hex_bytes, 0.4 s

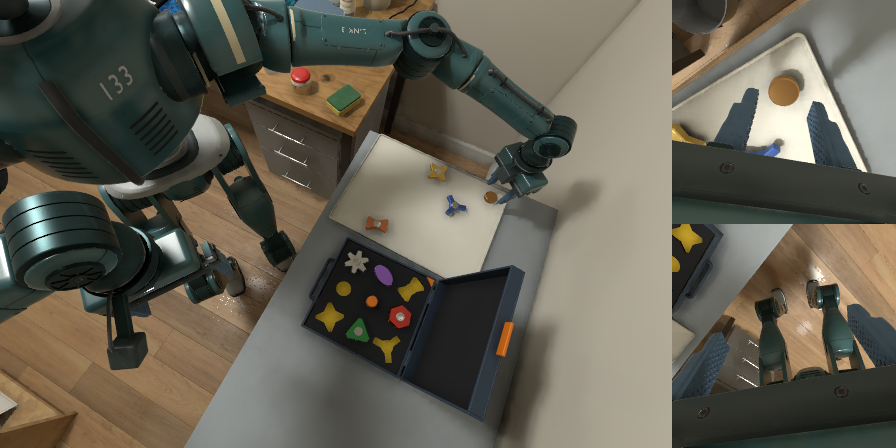R -206 438 77, 0 100 0, -88 0 -47, 110. L 413 680 363, 0 100 0, 31 0 -95, 46. Base. Camera 731, 1 93 37, 100 -1 0

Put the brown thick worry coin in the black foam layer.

8008008008008008000008037FA944800800800A26800800800
